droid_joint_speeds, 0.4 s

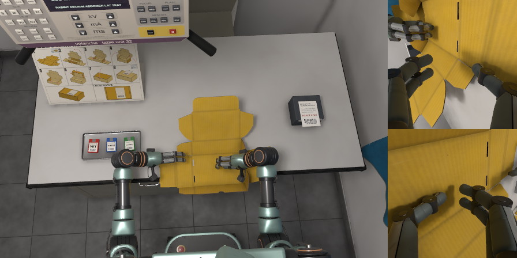R joints 5 -4 98 32 -97 -75, 460 -80 827, 7 58 -81, 13 80 59, 19, tips 0 -18 144, 12 18 147, -12 18 146. L joints 8 10 90 65 -88 -87, 486 107 863, 11 -82 -56, 6 57 -82, 60, tips 0 39 146, 12 -37 147, -12 -37 146. Torso joints 738. Base. Camera 128 66 2234, 33 -2 -94, -5 -100 1

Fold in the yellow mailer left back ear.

[0.00, 0.00, 0.01, 0.00, 0.00, 0.00, 0.70, 0.000, -0.003, 0.000, 0.000, 0.000, 0.000, 0.000, 0.000, 0.000, 0.54, -0.17, -0.83, -0.11, -0.01, -0.83, 0.52, 0.000, 0.000, 0.000, 0.000, 0.000, 0.000, 0.000, 0.000, 0.000, 0.000, 0.000, 0.000, 0.000]
